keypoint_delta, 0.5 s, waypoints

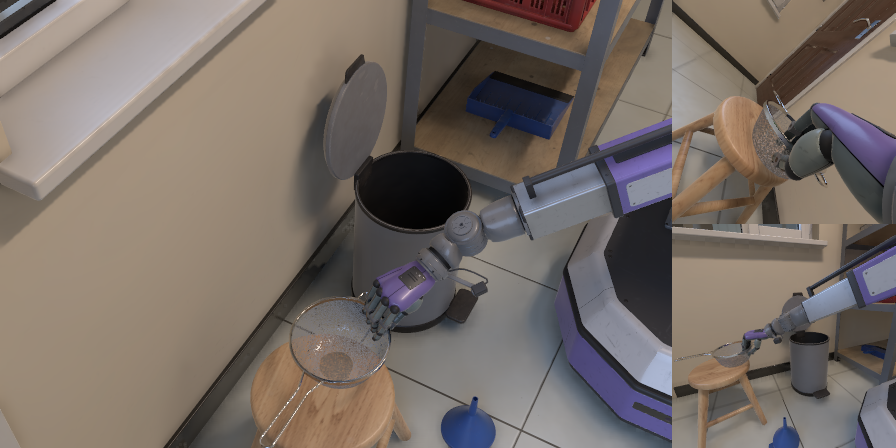R 90 1242 910, -42 89 -18, -66 -44 -61, 4, tips 16 38 122, 21 63 123, 4 52 123, -12 51 119, -28 56 107. Camera 1606, 1 73 69, 100 -1 0

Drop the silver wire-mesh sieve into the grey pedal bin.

R501476506497498497503502503t504534481i499481494m501485493r501494497l500503500
